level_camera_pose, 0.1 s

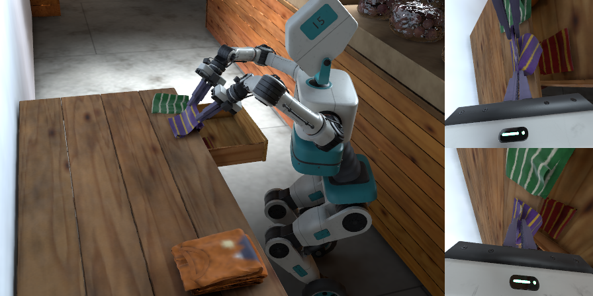R -70 990 1901, -51 71 -48, 71 67 23, 11. L -34 991 1788, -71 69 14, 70 67 23, 4. Base. Camera 1864, 3 53 85, 100 -6 0
R482748725449571452571567523011 L492748697429569514570567523004 B500500500

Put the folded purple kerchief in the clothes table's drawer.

R482741725450573452572565524006 L492742697431571514572565524000
